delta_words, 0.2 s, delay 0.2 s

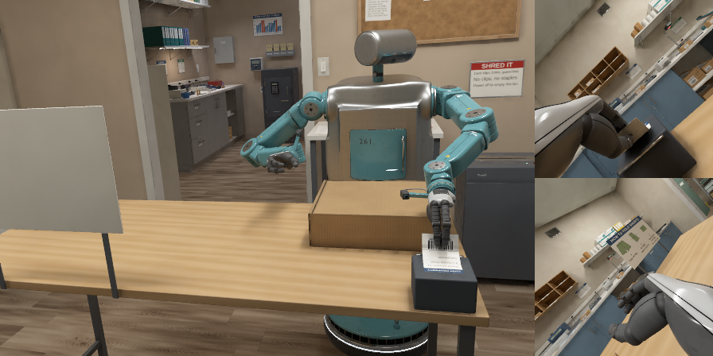R 41 334 1328, 34 0 -94, -94 0 -34, 30, tips 15 24 124, 21 69 126, 4 69 125. L 356 428 925, -15 80 -58, 20 60 78, 0, tips 15 -42 122, 20 -53 124, 4 -55 124. Base. Camera 536, -2 27 96, 100 7 0

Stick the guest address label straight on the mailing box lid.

R right 0 close 1t500500500i500499500m500499500 L left 1 up 12 near 5t501495498i500506498m500501500 B500500500
